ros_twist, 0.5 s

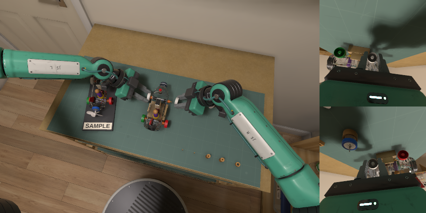R 568 172 63, -17 61 -78, -96 -27 0, 29. L 520 300 45, 25 -65 -71, 93 36 0, 29. Base. Camera 306 61 700, 29 24 -93, 58 -82 -3

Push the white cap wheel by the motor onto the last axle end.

right_twist: {linear: {x: 0.001, y: 0.000, z: -0.030}, angular: {x: 0.06, y: 0.02, z: 0.14}}
right_gripper: {position: 0.019}
left_twist: {linear: {x: 0.000, y: 0.000, z: 0.000}, angular: {x: 0.00, y: 0.00, z: 0.00}}
left_gripper: {position: 0.000}
cmd_vel: {linear: {x: 0.000, y: 0.000}, angular: {z: 0.000}}
